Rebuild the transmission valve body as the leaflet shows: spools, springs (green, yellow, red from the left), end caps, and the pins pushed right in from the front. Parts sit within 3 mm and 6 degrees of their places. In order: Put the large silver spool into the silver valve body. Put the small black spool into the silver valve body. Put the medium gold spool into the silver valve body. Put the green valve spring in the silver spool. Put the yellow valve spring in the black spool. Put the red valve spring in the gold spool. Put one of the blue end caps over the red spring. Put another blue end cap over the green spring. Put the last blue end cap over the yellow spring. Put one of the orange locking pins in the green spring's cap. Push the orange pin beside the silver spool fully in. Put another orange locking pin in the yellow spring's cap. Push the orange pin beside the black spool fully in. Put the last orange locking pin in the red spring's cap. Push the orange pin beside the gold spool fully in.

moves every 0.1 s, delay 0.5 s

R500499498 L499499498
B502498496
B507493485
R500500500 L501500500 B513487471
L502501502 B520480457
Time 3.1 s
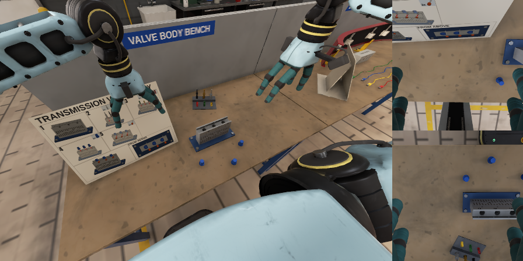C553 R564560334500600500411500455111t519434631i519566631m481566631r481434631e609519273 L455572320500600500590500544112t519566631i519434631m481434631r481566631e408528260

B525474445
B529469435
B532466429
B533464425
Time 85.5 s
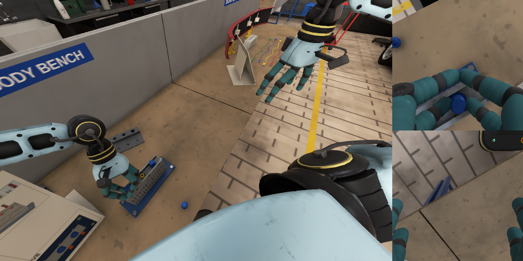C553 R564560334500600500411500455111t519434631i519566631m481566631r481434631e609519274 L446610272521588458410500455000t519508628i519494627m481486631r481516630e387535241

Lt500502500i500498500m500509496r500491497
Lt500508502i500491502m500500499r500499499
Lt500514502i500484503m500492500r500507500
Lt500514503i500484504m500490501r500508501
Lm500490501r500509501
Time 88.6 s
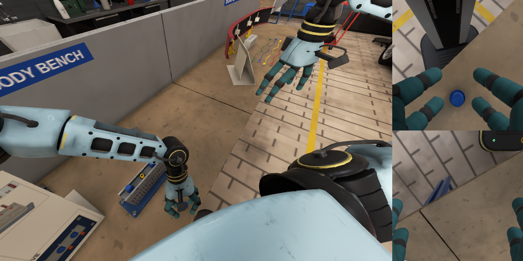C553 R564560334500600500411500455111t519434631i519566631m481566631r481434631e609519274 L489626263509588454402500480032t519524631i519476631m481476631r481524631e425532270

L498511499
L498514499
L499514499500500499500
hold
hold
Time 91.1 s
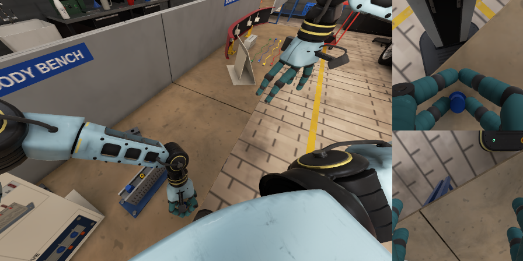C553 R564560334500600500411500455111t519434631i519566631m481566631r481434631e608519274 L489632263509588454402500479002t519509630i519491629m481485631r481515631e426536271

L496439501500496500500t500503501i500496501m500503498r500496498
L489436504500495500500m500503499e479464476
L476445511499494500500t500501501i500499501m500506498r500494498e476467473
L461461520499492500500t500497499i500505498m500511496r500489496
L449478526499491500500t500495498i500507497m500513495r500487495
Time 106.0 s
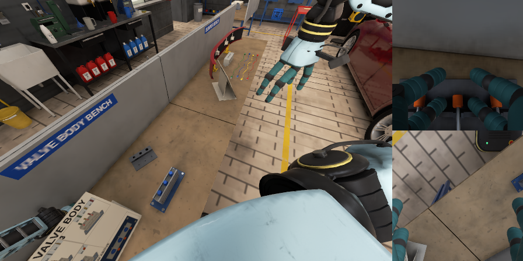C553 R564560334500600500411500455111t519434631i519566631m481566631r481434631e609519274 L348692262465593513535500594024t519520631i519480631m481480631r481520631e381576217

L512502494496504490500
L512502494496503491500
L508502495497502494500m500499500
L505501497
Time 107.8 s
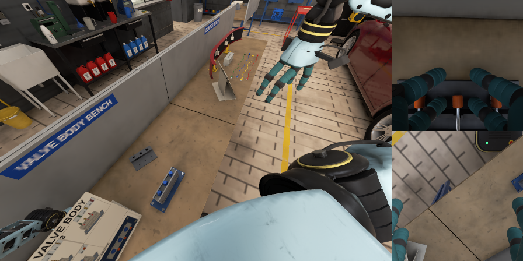C553 R564560334500600500410500455111t519434631i519566631m481566631r481434631e609519274 L354693260483598508541500591024t519520631i519480631m481480631r481520631e380576216

Lt500495500
Lt500495500i500505500m500504500r500496500
Lt500495500i500505500m500504500r500496500
Lt500495500m500504500r500496500
L500501499t500495500i500505500m500504500r500496500
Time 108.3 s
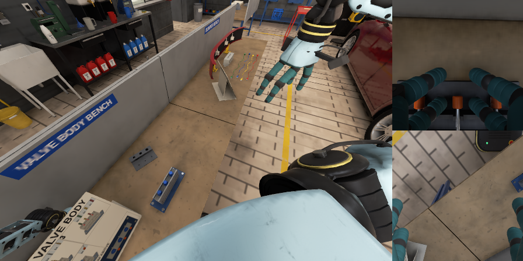C553 R564560334500600500411500455111t519434631i519566631m481566631r481434631e609519274 L354693260482598508541500591018t519517631i519483631m481481631r481519631e380576216

Lt500495500i500505500m500504500r500496500
Lt500495500i500505500m500504500r500496500
Lt500496500i500505500m500499500r500496500
Lt500499499i500502499m500502499r500498499
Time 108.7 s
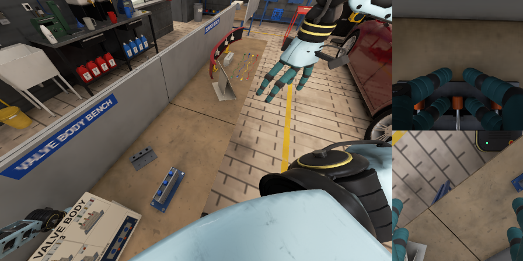C553 R564560334500600500411500455111t519434631i519566631m481566631r481434631e609519274 L354693260482598508541500591007t519511631i519488631m481485631r481515631e380576216

Lt500496497i500508496m500508497r500492497
Lt500498498i500504497m500505498r500496498
Lt500498499i500503498
Lm500504499
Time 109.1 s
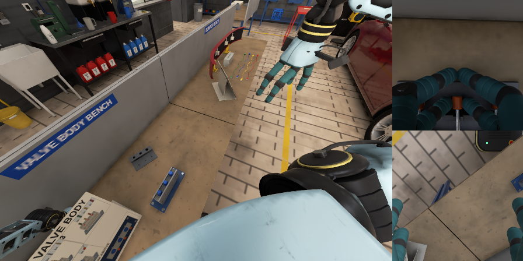C553 R564560334500600500411500455111t519434631i519566631m481566631r481434631e609519274 L354693260483598508541500591000t519506631i519492631m481487631r481513631e380576216

hold
hold
hold
hold
hold
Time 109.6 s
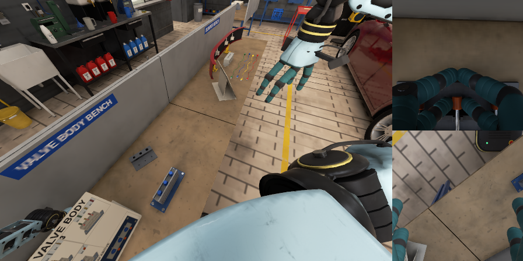C553 R564560334500600500411500455111t519434631i519566631m481566631r481434631e609519274 L354693260483598508541500591000t519506630i519493630m481488630r481512630e380576216

L500490499
L501478499500498501500
L502464501500487502500
L506456504501476503500
L511456513501466504500
L517460525501461505500
L524468538499459506500
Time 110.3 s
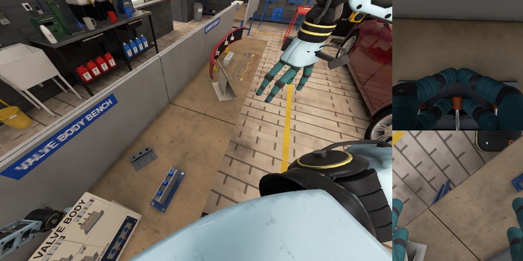C553 R564560334500600500410500455111t519434631i519566631m481566631r481434631e609519274 L355689259482598508540500592000t519506630i519493630m481487631r481512630e380574214

L530474549498459507500
L536479553497460508500
L542482553497461508500
L549484548496461508500e526510562
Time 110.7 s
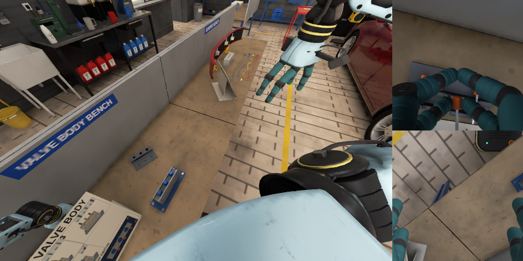C553 R564560334500600500411500455111t519434631i519566631m481566631r481434631e609519274 L357677263476597502509500600000t519506630i519493630m481487631r481512630e377567211

L554485542496462507500
L558485534495462506500
L562486526495463505500
L565488517495464505500
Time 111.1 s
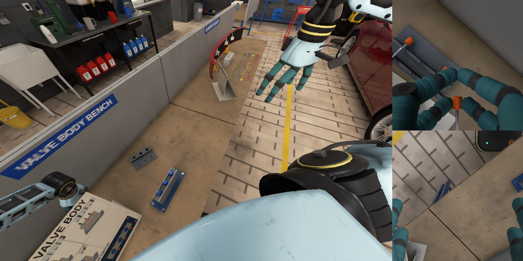C553 R564560334500600500411500455111t519434631i519566631m481566631r481434631e609519274 L368669279471595487463501593000t519506630i519493630m481487631r481512630e381569226

L566490510495464504500
L566492502495464502500
L566493495496464501500
L566494489497465500500
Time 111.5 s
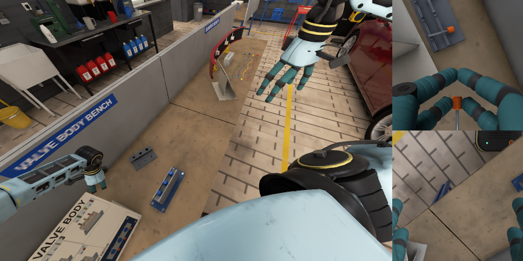C553 R564560334500600500411500455111t519434631i519566631m481566631r481434631e609519273 L387664292473591469426501568000t519506630i519493630m481487631r481512630e391572244

L565494484498466500500
L564495481498466500500
L563496479498466499500
L563497478499465499500
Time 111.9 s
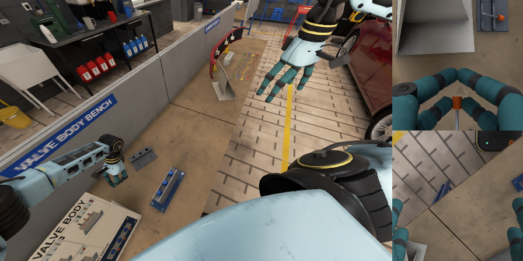C553 R564560334500600500411500455111t519434631i519566631m481566631r481434631e609519273 L409661294486588456405501532000t519506630i519493630m481487631r481512630e400576252

L563497477499465499500
L563498477500465499500
L561499477500466498500e496510488
L548500481500473498500
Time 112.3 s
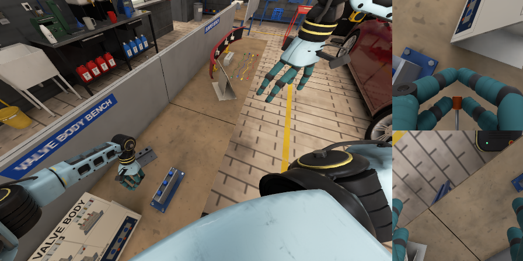C553 R564560334500600500411500455111t519434631i519566631m481566631r481434631e609519273 L432659289503587452400500493000t519506630i519493630m481487631r481512630e401579252

L533501486500480498500
L522502491500486499500
L518503493500488499500e499500499
L518503493500489499500e498487508
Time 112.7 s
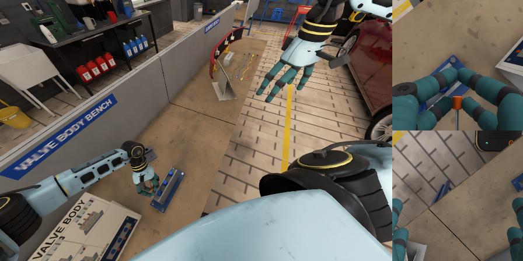C553 R564560334500600500411500455111t519434631i519566631m481566631r481434631e609519273 L454658282522587456411499454000t519506630i519493630m481487631r481512630e399583248

L531499489499493495500e505459532
L527500489499492496500e521421556
L517511493499482500500e528422553
L512524497499470502500e536444541
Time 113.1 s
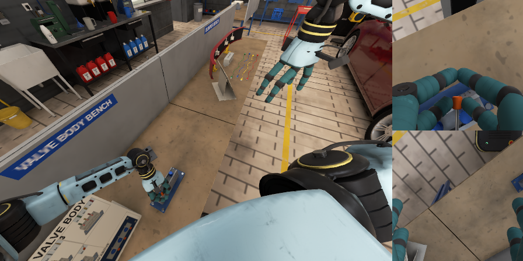C553 R564560334500600500411500455111t519434631i519566631m481566631r481434631e609519274 L464659278531587461422499437000t519506630i519493630m481487631r481512630e399584246

L508530500499468502500e529476523
L502529502500475500500e518498511
L495521503501485500500e504507501
L495511502e500507499
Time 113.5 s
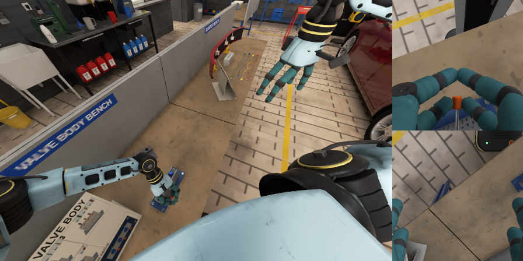C553 R564560334500600500410500455111t519434631i519566631m481566631r481434631e609519274 L474660275538585464429501429000t519506630i519493630m481487631r481512630e404565260

Le499502499
hold
hold
hold
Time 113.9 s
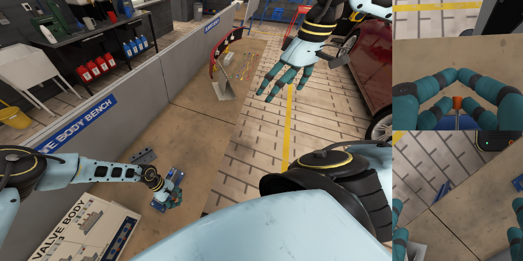C553 R564560334500600500411500455111t519434631i519566631m481566631r481434631e608520273 L476669276546585475454499411000t519506630i519493630m481487631r481512630e411561266

hold
hold
L499499500500500499500
L499499501
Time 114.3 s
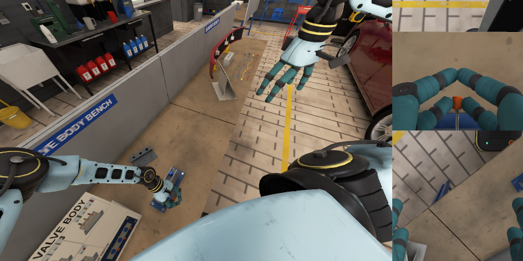C553 R564560334500600500410500455111t519434631i519566631m481566631r481434631e609520273 L476670276547585477456500410000t519506630i519493630m481487631r481512630e411562266

L499499502
L497499502
L496500501
L495500501
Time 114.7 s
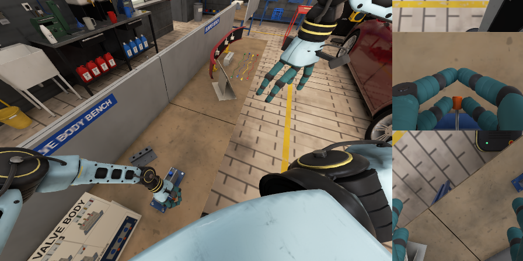C553 R564560334500600500411500455111t519434631i519566631m481566631r481434631e609520274 L475670276547585477456500410000t519506630i519493630m481487631r481512630e411562266

L495500500
L495500501
L496500500
hold
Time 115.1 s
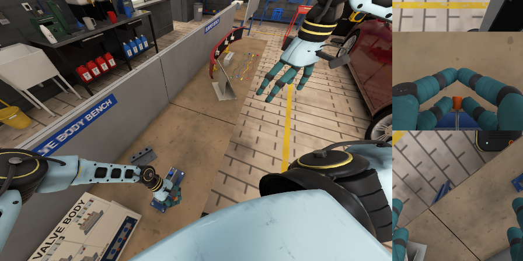C553 R564560334500600500410500455111t519434631i519566631m481566631r481434631e609520274 L475670277547585477456500410000t519506630i519493630m481487631r481512630e410562265

hold
hold
L494499501
L488499504
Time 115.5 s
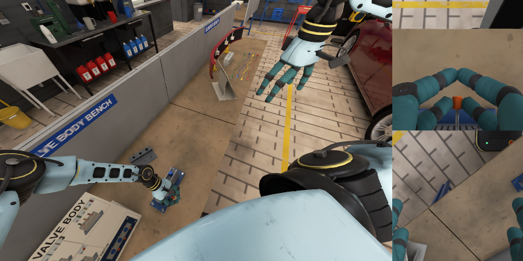C553 R564560334500600500411500455111t519434631i519566631m481566631r481434631e609520274 L473670278547585477456500410000t519506630i519493630m481487631r481512630e409562264

L484499506
L484500507
L486500505
L488500504
hold
